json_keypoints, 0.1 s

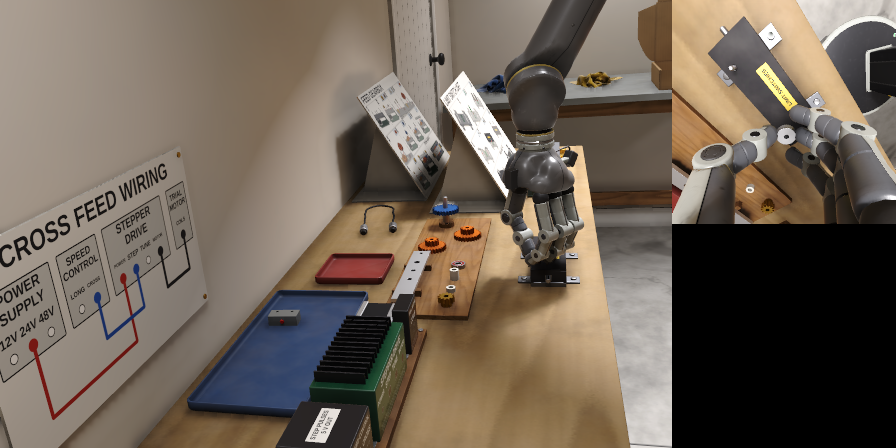R 467 -69 60, 0 0 -100, -96 29 0, 20, tips 0 -20 175, 30 15 176, 0 24 179, -30 13 176. Base. Camera -36 990 520, 64 -70 -32, -76 -64 -11
{"arm": {"points": [466.5, -69.3, 179.9, 486.1, -75.0, 60.0, 447.7, -63.4, 59.9], "thumb": [0.0, -19.8, 175.3], "index": [30.3, 14.9, 176.2], "middle": [0.0, 23.6, 178.7], "ring": [-30.3, 13.5, 176.0]}, "base": [0.0, 0.0, 0.000]}

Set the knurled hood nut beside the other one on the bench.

{"arm": {"points": [465.3, -69.8, 179.8, 478.2, -67.9, 59.9, 453.0, -71.1, 59.8], "thumb": [0.0, -11.4, 172.0], "index": [30.3, 14.8, 176.3], "middle": [0.0, 11.6, 174.7], "ring": [-30.3, 12.5, 176.0]}}
